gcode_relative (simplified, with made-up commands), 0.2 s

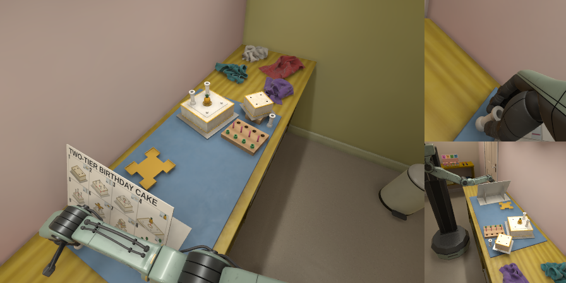R -73 800 70, -1 5 -100, -18 98 5, 16, tips 20 36 149, 31 69 151, 8 72 150, -13 48 79. Base. Camera -13 293 790, 57 33 -75, 49 -87 -1

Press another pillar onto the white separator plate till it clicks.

G91 G1 X0.0 Y0.0 Z0.0 A0.0 B0.0 C0.0 S0.0
M100 (thumb) 0.7 -0.5 -0.4
M100 (index) 0.2 1.8 -0.7
M100 (middle) 0.0 -3.9 -0.5
